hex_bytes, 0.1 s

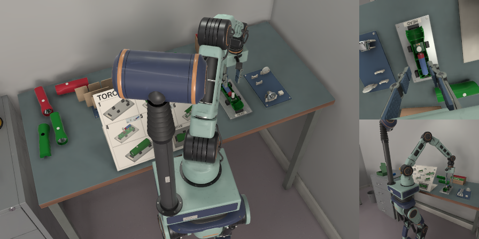R 192 1258 1201, 0 100 0, -92 0 -38, 47. Base. Camera 1355, -2 79 62, 100 3 0

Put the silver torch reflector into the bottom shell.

8A87187CE8008008009A2800800800
